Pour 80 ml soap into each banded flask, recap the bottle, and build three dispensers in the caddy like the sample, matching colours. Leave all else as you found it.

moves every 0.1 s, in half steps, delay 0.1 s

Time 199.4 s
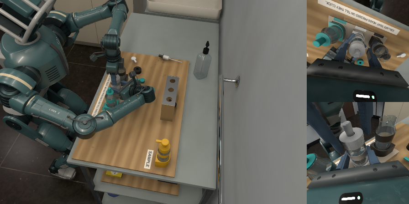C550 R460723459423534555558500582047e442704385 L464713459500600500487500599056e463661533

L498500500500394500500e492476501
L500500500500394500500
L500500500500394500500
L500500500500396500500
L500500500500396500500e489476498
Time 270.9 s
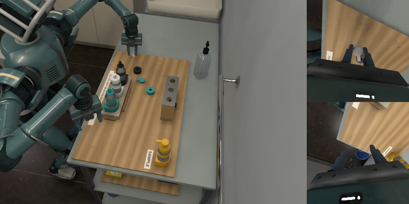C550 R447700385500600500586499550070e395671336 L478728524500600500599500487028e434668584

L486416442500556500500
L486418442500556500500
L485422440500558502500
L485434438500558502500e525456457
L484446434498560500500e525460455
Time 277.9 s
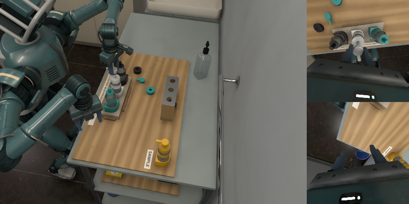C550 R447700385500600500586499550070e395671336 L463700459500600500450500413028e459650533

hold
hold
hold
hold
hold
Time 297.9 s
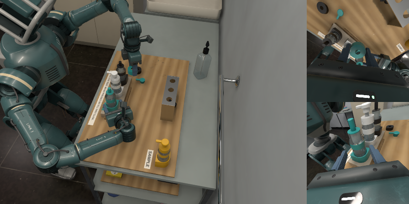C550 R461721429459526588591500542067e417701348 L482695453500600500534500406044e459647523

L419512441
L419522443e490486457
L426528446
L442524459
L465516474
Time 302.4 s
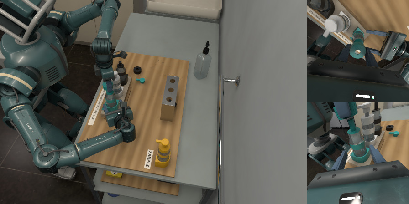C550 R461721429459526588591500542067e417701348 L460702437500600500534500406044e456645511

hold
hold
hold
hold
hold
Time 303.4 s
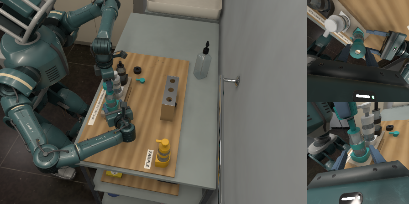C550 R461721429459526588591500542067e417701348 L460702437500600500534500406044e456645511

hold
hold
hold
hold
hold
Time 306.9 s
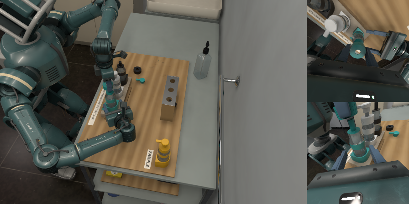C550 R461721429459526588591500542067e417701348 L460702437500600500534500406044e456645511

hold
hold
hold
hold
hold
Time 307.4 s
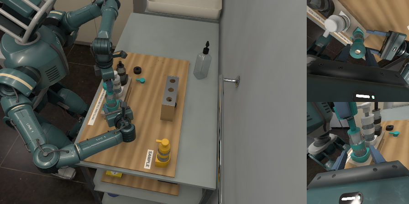C550 R461721429459526588591500542067e417701348 L460702437500600500534500406044e456645511

hold
hold
hold
hold
hold
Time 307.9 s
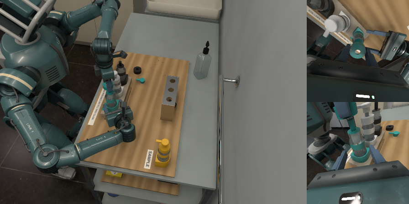C550 R461721429459526588591500542067e417701348 L460702437500600500534500406044e456645511

hold
hold
hold
hold
hold
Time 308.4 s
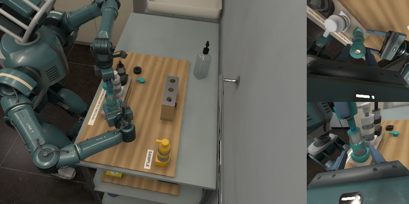C550 R461721429459526588591500542067e417701348 L460702437500600500534500406044e456645511

hold
hold
hold
hold
hold
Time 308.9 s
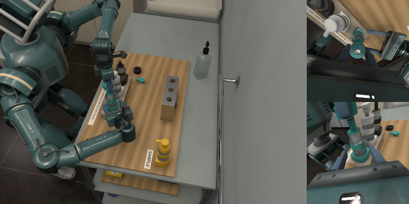C550 R461721429459526588591500542067e417701348 L460702437500600500534500406044e456645511

hold
hold
hold
hold
hold
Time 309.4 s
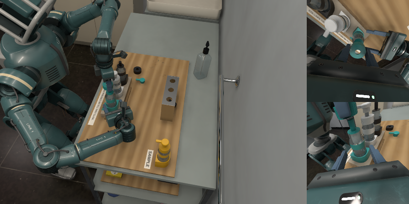C550 R461721429459526588591500542067e417701348 L460702437500600500534500406044e456645511

hold
hold
hold
hold
hold
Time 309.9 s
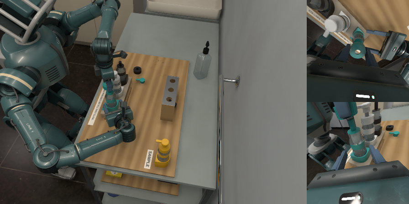C550 R461721429459526588591500542067e417701348 L460702437500600500534500406044e456645511

hold
hold
hold
hold
hold
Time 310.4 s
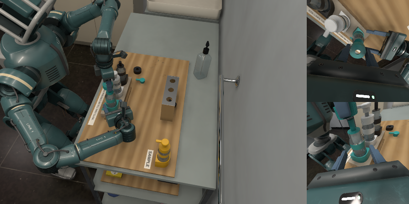C550 R461721429459526588591500542067e417701348 L460702437500600500534500406044e456645511

hold
hold
hold
hold
hold
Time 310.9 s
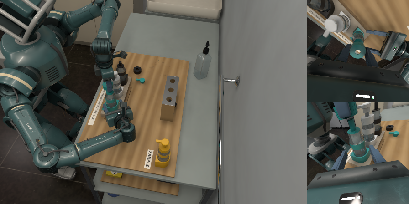C550 R461721429459526588591500542067e417701348 L460702437500600500534500406044e456645511

hold
hold
hold
hold
hold
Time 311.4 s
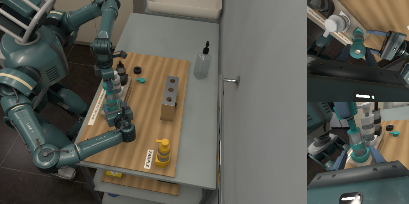C550 R461721429459526588591500542067e417701348 L460702437500600500534500406044e456645511

hold
hold
hold
hold
hold
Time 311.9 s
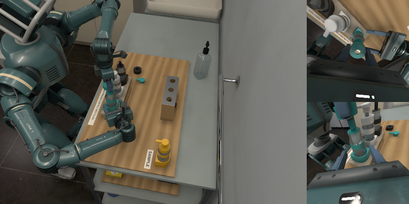C550 R461721429459526588591500542067e417701348 L460702437500600500534500406044e456645511

hold
hold
hold
hold
hold
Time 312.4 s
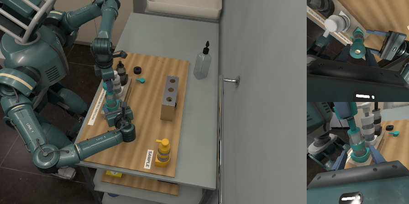C550 R461721429459526588591500542067e417701348 L460702437500600500534500406044e456645511

hold
hold
hold
hold
hold
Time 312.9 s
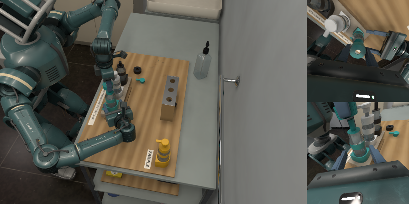C550 R461721429459526588591500542067e417701348 L460702437500600500534500406044e456645511

hold
hold
hold
hold
hold
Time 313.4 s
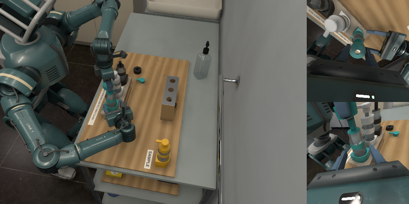C550 R461721429459526588591500542067e417701348 L460702437500600500534500406044e456645511

hold
hold
hold
hold
hold
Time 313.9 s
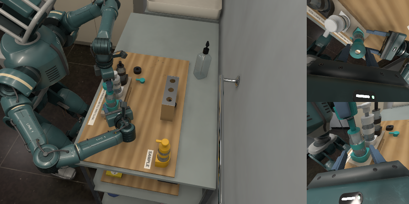C550 R461721429459526588591500542067e417701348 L460702437500600500534500406044e456645511

hold
hold
hold
hold
hold
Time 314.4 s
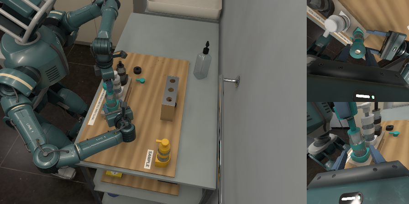C550 R461721429459526588591500542067e417701348 L460702437500600500534500406044e456645511

R495502509 L504508499
R492506522 L506516499
R487510533 L506524499
R483510540 L504528499
R484508535 L500526500
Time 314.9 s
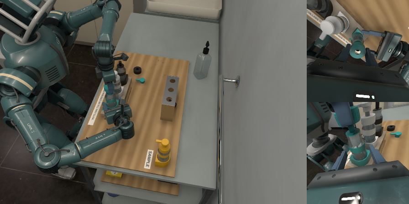C550 R459723436459526588591500542067e417702349 L461706436500600500534500406044e457647511

R488506526502500500500 L498522500
R494504513 L500522500
L500522502
L500520502
R500500500500500498460 L500516500
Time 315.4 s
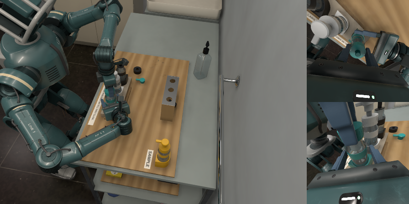C550 R457724439459525588591500542067e417703349 L461712437500600500534500406044e459649511

R500500500500500498460
R500498500500500500460 L500506500
R502500500500500500460
R500500498500498500460
R500500498500498500490
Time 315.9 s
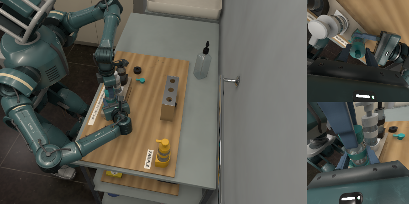C550 R457724439459526588591499542048e418703349 L461713436500600499534500406044e459649511

R500500498500500500490 L502506500502504500500
R500500500500500500490 L502506500502528500500
L502506500502554500500
L502506500500580500500
L500506500500598500500
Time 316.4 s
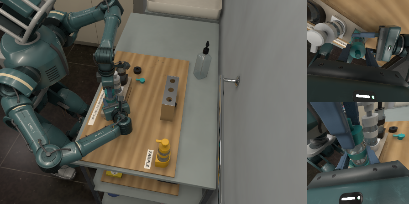C550 R457724439460526588591499542048e417703349 L461713436500600500498500400044e460652511

L500506500500606500500
L500506500500608500500
L500506500500610500500
L500506500500610500500
L500504500500610500500e506516499
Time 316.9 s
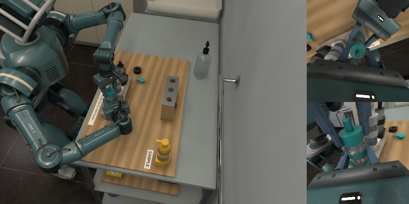C550 R457724439460526588591500542048e418703349 L460713436500600500415500447044e463659510

L500504502500608500500
L500504502500610500500
L500504502500608500500
L500504502500608500500
L500504502500610500500
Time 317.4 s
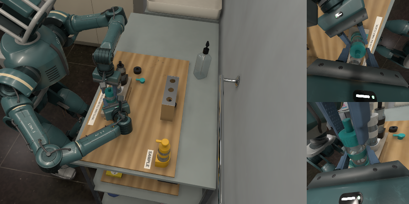C550 R457724439459526588591500542048e418703349 L460713436500600500409501542044e464663510

L500504502500610500500
L501504504500610502500
L501504504500608502500
L501502504500608500500e502508502
L503502504500610500500
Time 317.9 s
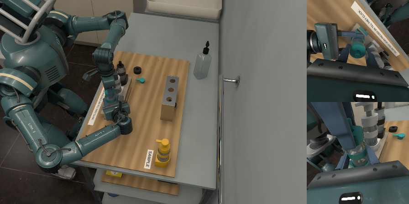C550 R457724439459526588591500542048e418703349 L460713436501600499487501599044e465667510

L503502504502608502500
L503502504502608502500
L503502504500608500500
L503502504500608500500
L502502502502606500500
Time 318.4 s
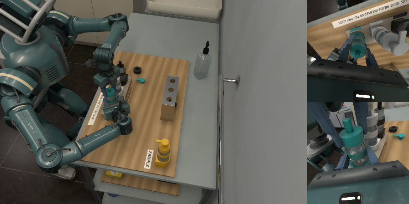C550 R457724439459526588591500542048e418703350 L460713437500600499577501564044e466671510

L502502502502592500500
L502502502502570500500
L502502502502538500500
L502502502502514500500
hold
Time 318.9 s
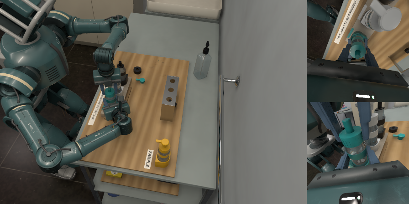C550 R457724439459526588591500542048e418703349 L460713437500600499599500517044e466673510

hold
hold
hold
hold
L502500502502500500513
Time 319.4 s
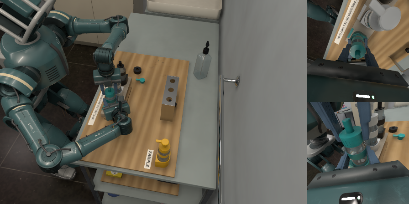C550 R457724439459526588591500542048e418703349 L460713437500600499599500517044e466673510

L502498502502496500500
L500498500500472500500
L498498500500446500500
L498500500500422500500
L498500498500404500500
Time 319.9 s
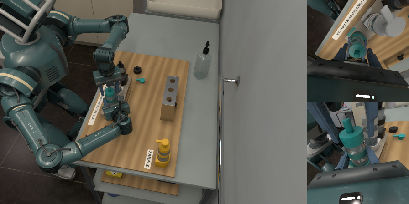C550 R457724439459526588591499542048e418703349 L460713437500600499586500551057e466672510

L500500498502396500500
L500500498502396500500e496480501
L500500498500396500500
L500500500500394500500
L500500500500394500500
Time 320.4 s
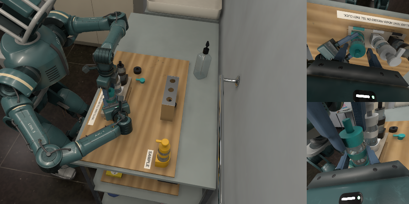C550 R457724439459526588591499542048e418703349 L460713436500600500506500600057e465668510

L500500498500394500500
L500500498500396500500
L500500498500396498500
L502500500500394498500
L502500500500394500500
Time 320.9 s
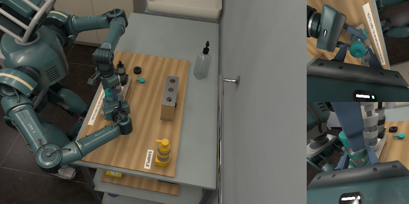C550 R457724439459526588591499542048e418703349 L460713436501600500420501561057e465664510

L502500500500394500500
L500500498500396500500
L500500500500394500500
L502500500500394500500
L502498500500396500500
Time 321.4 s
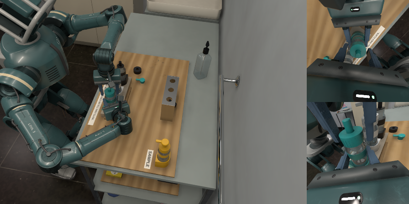C550 R457724439459526588591500542048e418703349 L460713436500600500406500467057e463660511

L502500500502396500500e490474500
L500500500502394500500
L500500502500394500500
L500500502500394498500
L500500502500396498500
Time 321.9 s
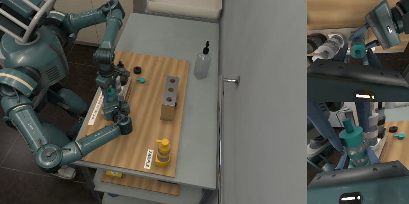C550 R457724439459526588591500542048e418703349 L461713436500600500475500403057e461653511

L500500500500396500500
L500500502500394500500
L500500502500394500500
L498500502500398500500
L500500500500412500500
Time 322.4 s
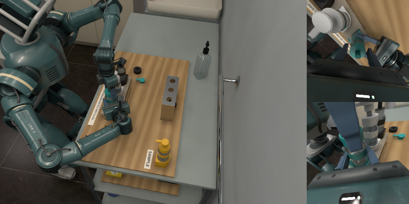C550 R457724439459526588591500542048e418703349 L461713437500600500566500425057e458647511

L500500500502432500460
L500500500500462500460
L500500500500488500460
L500500500500498500460
L500500500500506500490
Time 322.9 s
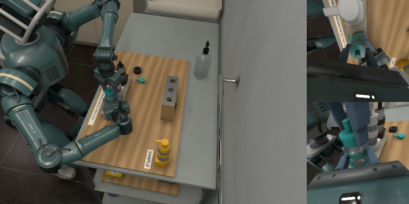C550 R457724439459526588591500542048e418703349 L461713437500600500587500450044e456645510

L500500500500528500490
L502500500500552500490
L502500498500578500500
L502500498500596500500
L500500498500602500500
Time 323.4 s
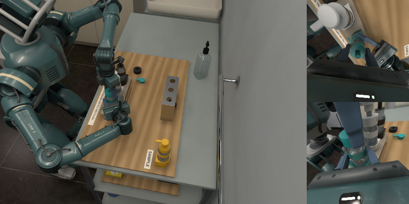C550 R457724439459526588591499542048e418703349 L461713437500600500547500412044e459649510

L500500500500604502500
L500500500500604502500e511520502
L500500500500604502500
R500500498 L500500500500604502500
L500500500500604502500
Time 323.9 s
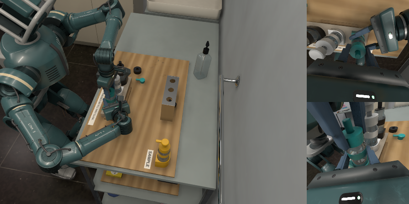C550 R457724439459526588591500542048e418703350 L461713436500600500454500411044e462655511

L498500500500604500500
L498500500500604500500
L498500502500604502500
L500500502502606502500
L500500502502606500500e504512497
